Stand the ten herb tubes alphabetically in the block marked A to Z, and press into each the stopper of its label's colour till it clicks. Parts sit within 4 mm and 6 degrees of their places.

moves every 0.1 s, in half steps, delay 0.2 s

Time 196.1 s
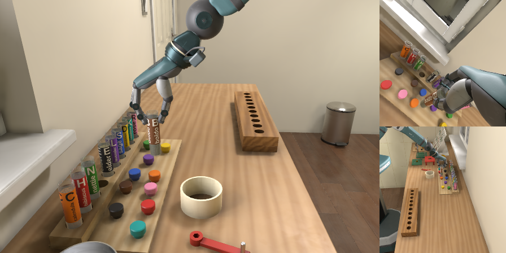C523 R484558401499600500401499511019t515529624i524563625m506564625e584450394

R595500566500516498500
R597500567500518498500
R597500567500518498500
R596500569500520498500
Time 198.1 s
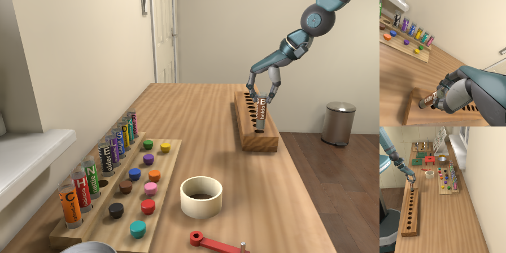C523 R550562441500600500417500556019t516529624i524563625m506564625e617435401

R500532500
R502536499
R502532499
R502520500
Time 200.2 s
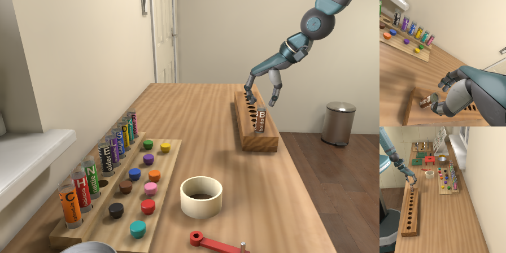C523 R549561440500600500416500554039t515520624i524574625m506574625e617435401

R417494428500474500500
R414498423498474500500
R412500421500474500500
R410502420500476502500
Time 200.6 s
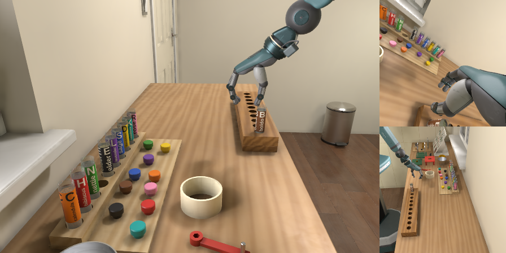C523 R533559427501600500407501538039t515520624i524574625m506574625e611437398

R412502421500478502500
R412502421500478502500
R413502419500478502500
R413502419498480500500
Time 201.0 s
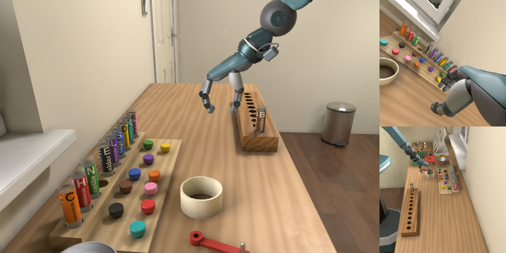C523 R515559411500600501402500521039t515520624i524574625m506574625e601440396

R413502419498482500500
R414502421500484502500
R414504421500484502500
R414504421500484502500
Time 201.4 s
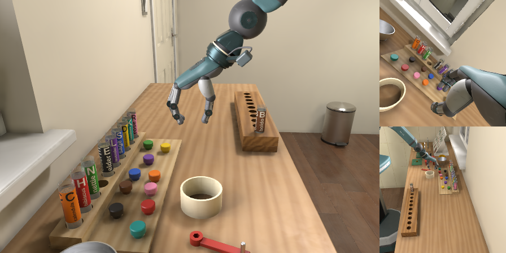C523 R495559393501600500400501506039t515520624i524574625m506574625e590446392

R414504423500486502500
R414502423500488502500
R416504424500488502500
R416504424500488502500
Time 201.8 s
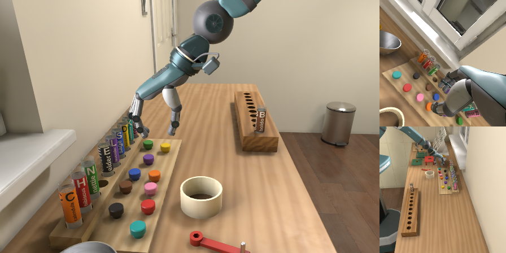C523 R479560379501600500400501497039t515520624i524574625m506574625e578455386

R416506424500488502500
R415506426500490502500
R417506428500490502500
R425508434500492502500
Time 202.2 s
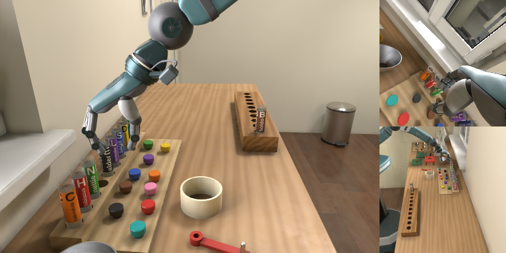C523 R459561362501600500401501487039t515520624i524574625m506574625e567468380

R439510446500494502500
R458510461
R475510477500498502500
R488508489
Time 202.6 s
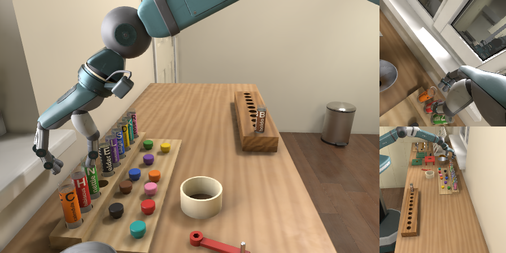C523 R448563352501600500401501483039t515520624i524574625m506574625e559484375

hold
R498500500500500502500
hold
hold
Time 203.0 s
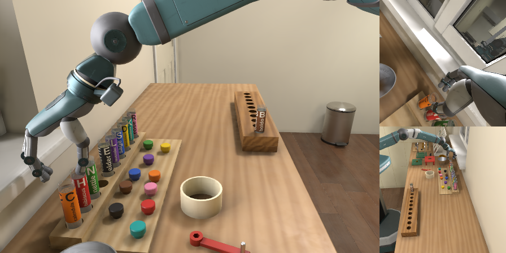C523 R446563351500600500402500483039t515520624i524574625m506574625e558487374

hold
R502514500
R502530500t500505500i500496500m500496500
R502540500
R500540500i500496500m500496500
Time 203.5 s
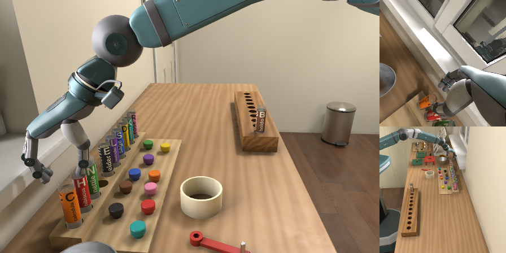C523 R446567351500600500402500483037t515521624i524573625m506573625e557488374

R500532500t500503500i500496500m500496500
R500520500t500503500i500496500m500496500
R500510500t500503500i500496500m500496500
Rt500503500i500495500m500496500
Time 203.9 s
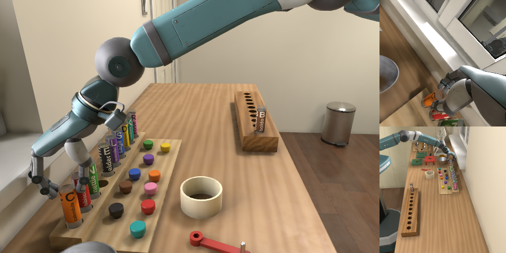C523 R446574351500600500402500483025t515526624i524567625m506566625e556491374

Rt500504500i500495500m500496500
Rt500499500i500498500m500496500
R502498500t500506498i499498499m500499499
R502486500t501514496i498495498m500496498
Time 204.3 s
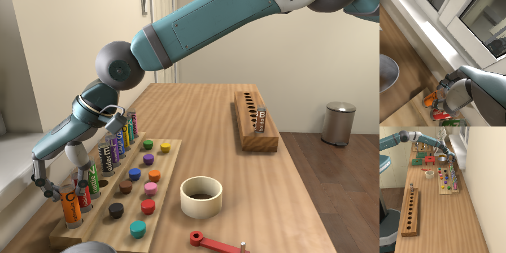C523 R446574351500600500402500483022t515526625i524563626m506563625e556492374

R500470500t502521494i498492497m500493497
R500452500t502518495
R504440501t501518495i499490497m499492497
R525444508m499491497
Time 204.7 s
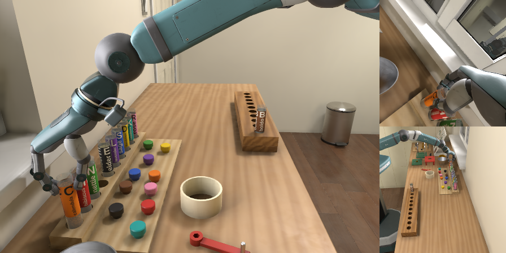C523 R446568351500600500402500483019t516529624i524564625m507564625e557489374

R552456517
R574472533500504500500
R589486550500506498500
R588494569500510498500
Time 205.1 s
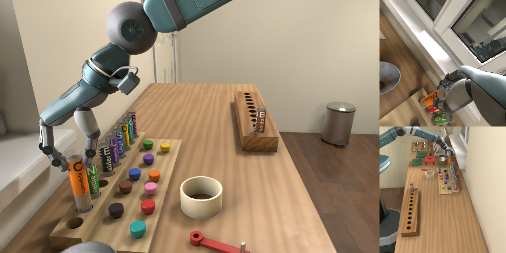C523 R456559354499600500401499484019t515529624i524563625m506563625e565473376

R582498578500512498500
R576500584500512498500
R573500588500514498500
R573500590500516498500
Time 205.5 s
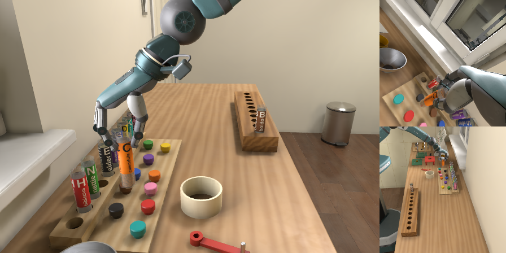C523 R475558372499600500400499493019t515529624i524563625m506563625e576457383

R572500592500516498500
R570500591500516498500
R570500593500518498500
R570500593500518498500
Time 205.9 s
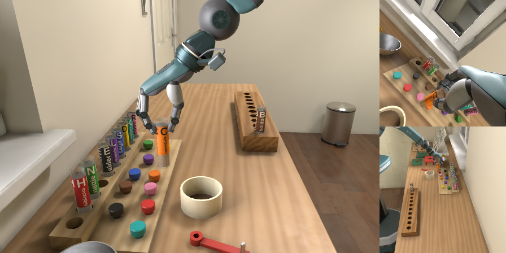C523 R491558390500600500400500505019t515529624i524563625m506563625e586449389

R570500593500520498500
R570500593500520498500
R572500594500522498500
R572500594500522500500
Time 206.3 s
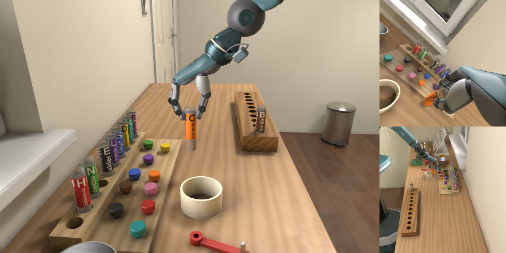C523 R505558409500600500402500519019t515529624i524563625m506563625e595443395

R572502594500522500500
R571500596500524498500
R573500596500524498500
R576500595500526498500
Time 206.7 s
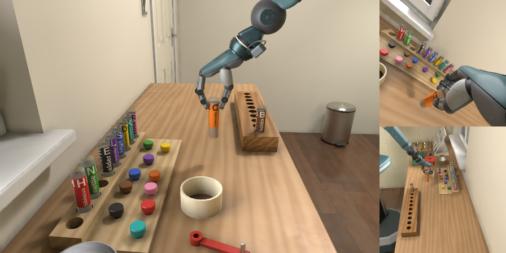C523 R520558428500600499407500536019t515529624i524563625m506563625e603440400

R579500591502526500500
R582502584502526500500
R586502577500526498500
R584504560500522498500
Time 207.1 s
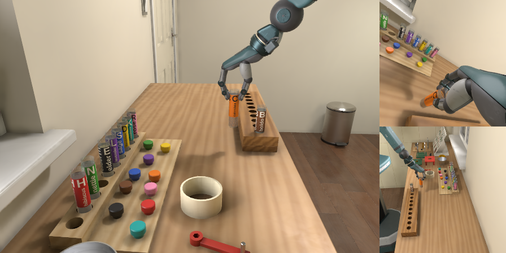C523 R534558443499600500414499551019t515529624i524563625m506563625e610438403

R576508543500518498500
R555512528500512498500
R535514517500508498500
R518510509
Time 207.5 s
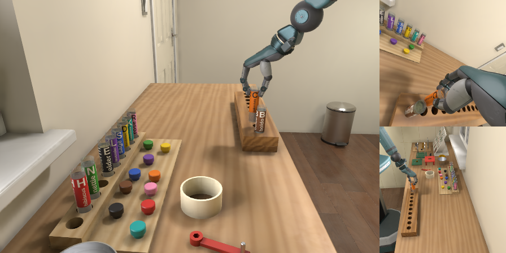C523 R549560451500600500422500562019t515529624i524563625m506563625e616436404

hold
hold
hold
R500500502
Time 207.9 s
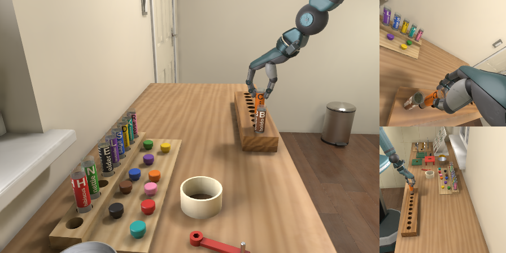C523 R552561452500600500423500563019t515529624i524563625m506563625e616436405

hold
R500500502
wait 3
R500508502
R499518504
R500526502
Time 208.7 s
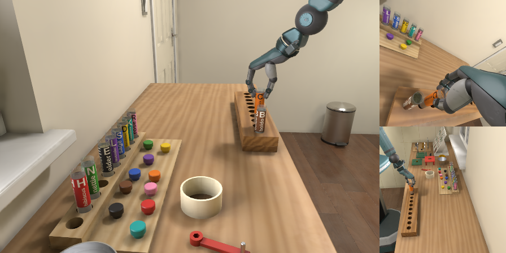C523 R551561453500600500423500563019t515529624i524563625m506563625e615437406

R500532500
R500534498
R501532496
R501522496
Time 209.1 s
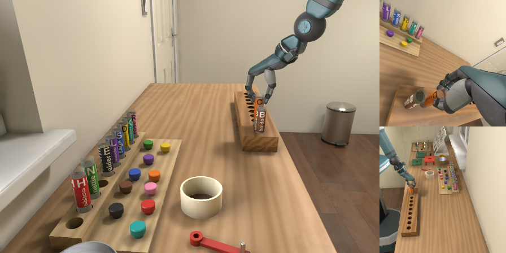C523 R551568453501600500423501563019t515529624i524563625m506563625e610439410

R500510498
hold
hold
R500502500t501509498i499496499m500495498
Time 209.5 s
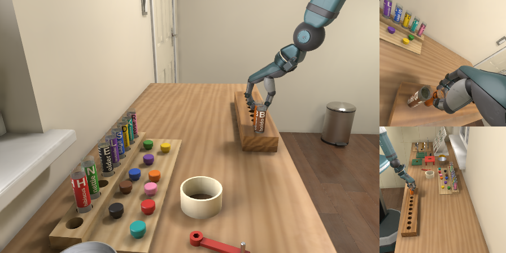C523 R551571453500600500423500563019t515529624i524563625m506563625e608440411

Rt500499500i500499500m500499500
Rt500498500i500502500m500502500
R500498500t500497500i500504500m500505500
R500488500t500493500i500509500m500510500
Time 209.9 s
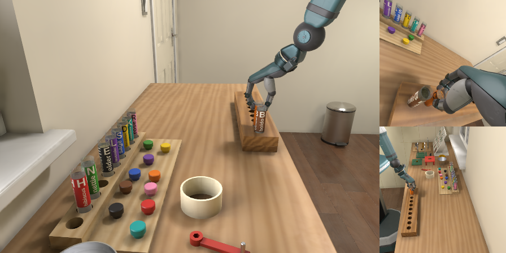C523 R551571452500600500423500563022t515527624i524564625m506564625e608440411

R500474500t500493500i500508500
R500458500t500496500m500505500
R496450499500498500500
R469458492500492500500
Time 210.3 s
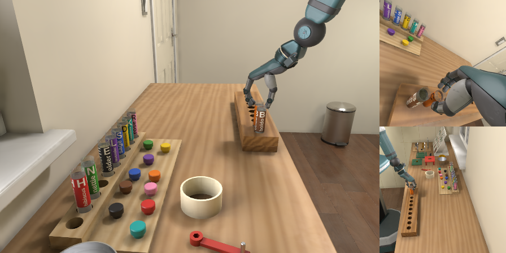C523 R551564452500600500423500563038t515520624i524573625m506574625e612438408

R438472483500486500500
R411486476500482500500
R396494471500480500500
R391498467500480502500
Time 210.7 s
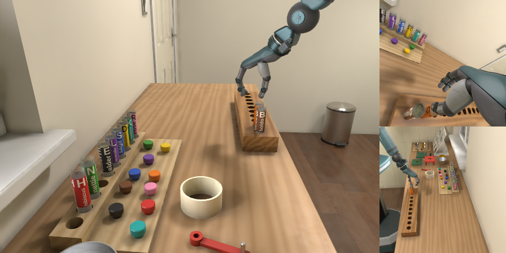C523 R538559449501600500416501555038t515520624i524573625m506574625e611438405

R389500467500482502500
R389502465500482502500
R389502465500484502500
R391502465500486502500
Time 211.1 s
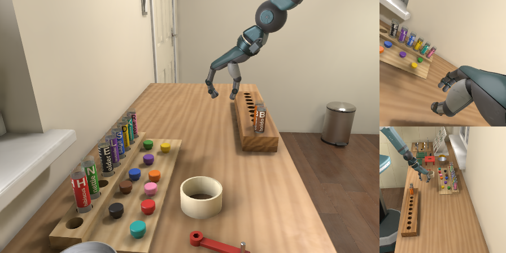C523 R518559443501600500410501544038t515520624i524573625m506574625e599443406

R391502465500486502500
R391504467500486502500
R389504467500486502500
R391504467500488502500
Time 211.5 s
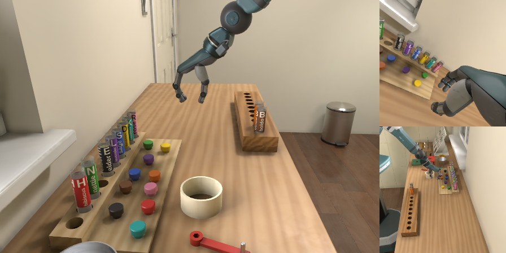C523 R495560437501600500406501535038t515520624i524573625m506574625e586451407

R391504467500490502500
R393506468500490502500
R395506468501490502500
R408508473501492502500
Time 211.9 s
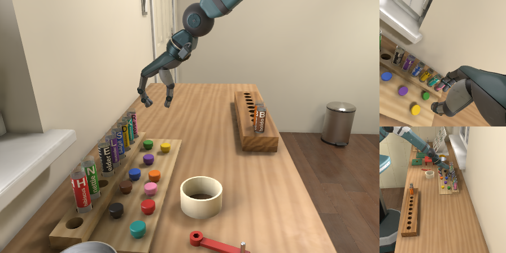C523 R469561429501600500403501526038t515520624i524573625m506574625e573463406

R423508477500494502500
R446510485500496502500
R467512490
R485508494
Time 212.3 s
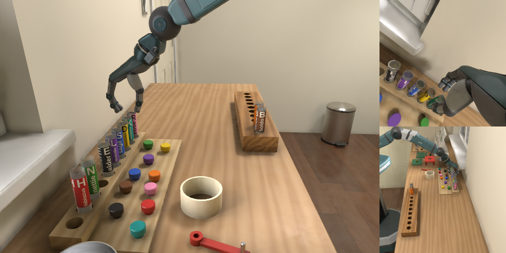C523 R455563425501600500402501522038t515520624i524573625m506574625e564476404

hold
hold
hold
R500516500
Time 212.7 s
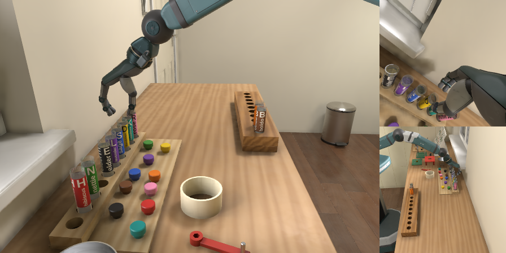C523 R453563424501600500402501522038t515520624i524573625m506574625e562478404

R500530500t500505500i500496500m500496500
R500540502
R500540502t500505500i500496500m500496500
R500532500t500504500i500496500m500496500
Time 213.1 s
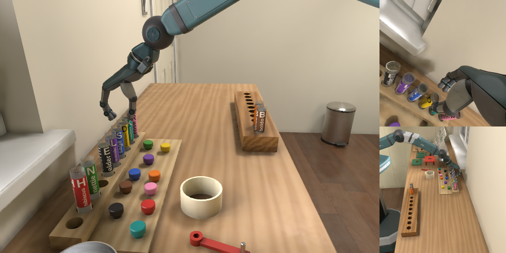C523 R453570424500600500402500522030t515524624i524570625m506570625e561481405

R500522500t500504500i500496500m500496500
Rt500504500i500496500m500496500
R502502500t500504500i500496500m500496500
Rt500499500i500498500m500495500
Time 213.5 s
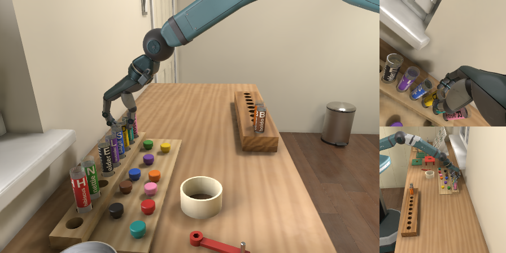C523 R453574424500600500402500522022t515528624i524566625m506566625e560483405

Rt500504499i499499499m500499499
Rt501512497i499496499m500497498
Rt502520494i498493498m500494497
R500492500t502519494i499491498m500492497
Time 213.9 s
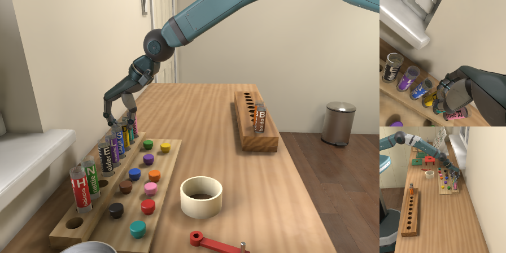C523 R453574424500600500402500522021t515529624i524565625m506565625e560483405

R500480500i499490497m500491497
R500462500
R500444500i498490497
R517442504
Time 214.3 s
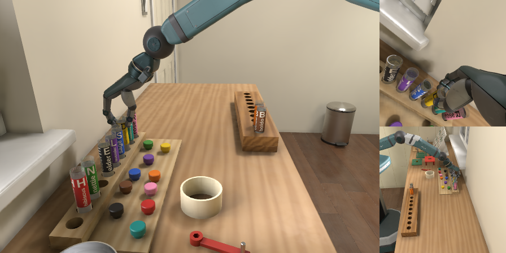C523 R453570424500600500402500522019t516531624i525564625m506565625e561481405

R548454514500504500500
R581470524500506500500
R599482532500508500500
R605490540500512500500
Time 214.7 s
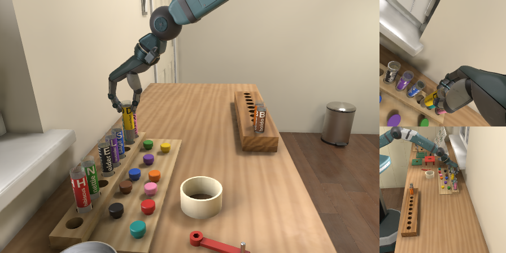C523 R465560428500600500403500525019t516531624i524564625m506565625e569468405

R607496543499512498500
R608496547499514498500
R607498549500514498500
R607498549500514498500
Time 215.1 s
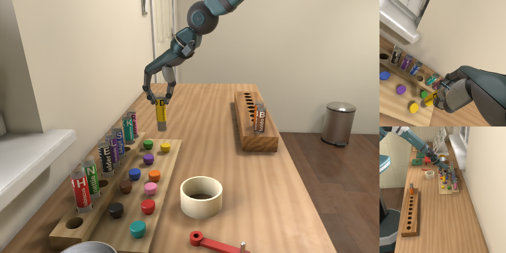C523 R488558437499600500406499534019t516531624i524564625m506565625e582455407

R607500551500516498500
R607500551500518498500
R607500551500518498500
R609502551500520498500
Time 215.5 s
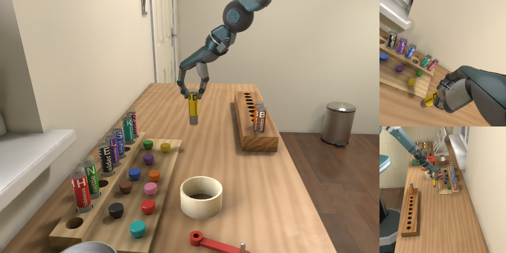C523 R510558447499600500411499545019t516531624i524564625m506565625e594446408

R609502551499522498500
R609502551499522498500
R609504549500522498500
R605506544500520498500
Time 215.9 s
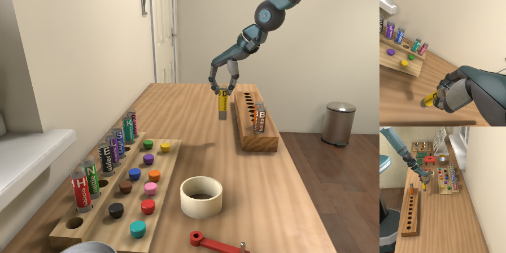C523 R530558455500600500418500557019t516531624i524564625m506565625e605441409

R594508535500520498500
R573508528500516498500
R551510519500510498500
R530510511500506498500
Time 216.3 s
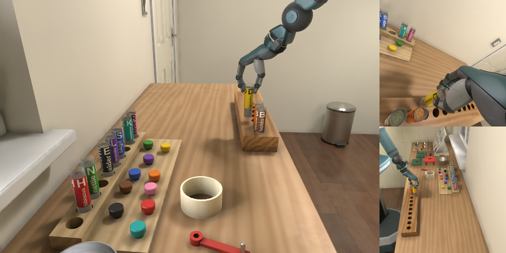C523 R548560462500600500426500567019t516531624i524564625m506565625e613438409

hold
hold
hold
R501500502
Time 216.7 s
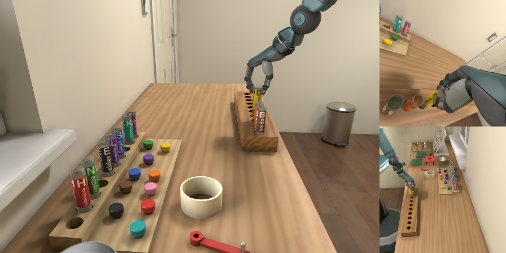C523 R552561463500600500428500569019t516531624i524564625m506565625e614438410

hold
hold
R500508502
R500516502
R500526500
